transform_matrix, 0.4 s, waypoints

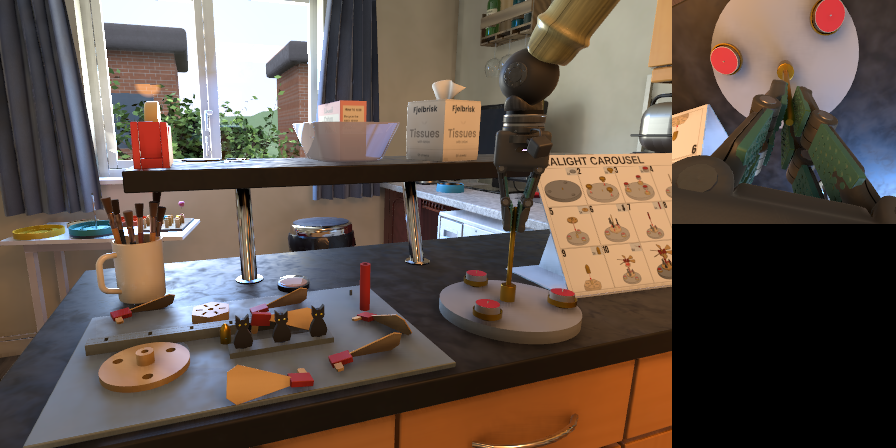R 464 -666 168, 1 -1 -100, 99 16 1, 7. Base. Camera 390 101 311, 47 -86 -21, -88 -48 0
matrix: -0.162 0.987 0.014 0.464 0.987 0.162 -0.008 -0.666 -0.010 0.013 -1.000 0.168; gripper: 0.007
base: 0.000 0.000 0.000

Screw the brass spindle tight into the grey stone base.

matrix: 0.136 0.991 0.012 0.460 0.991 -0.136 -0.010 -0.666 -0.008 0.014 -1.000 0.167; gripper: 0.000
